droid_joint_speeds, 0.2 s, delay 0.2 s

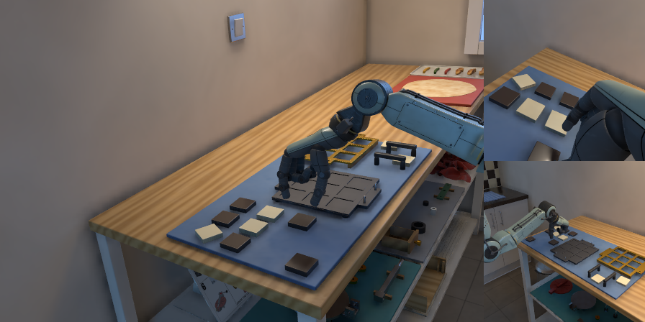R joints -2 1 109 14 -70 6, 584 99 76, 2 28 -96, 100 3 2, 32, tips 20 21 149, 20 92 150, 8 52 90, -13 49 80. Torso joints 781. Camera 101 884 559, 58 -71 -39, -79 -60 -9

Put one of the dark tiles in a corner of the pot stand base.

[-0.02, -0.02, 0.02, -0.01, 0.01, 0.01, 0.68, 0.000, 0.000, 0.000, 0.000, 0.000, 0.000, 0.000, 0.000, 0.000, 0.000, 0.000, 0.000, 0.000]
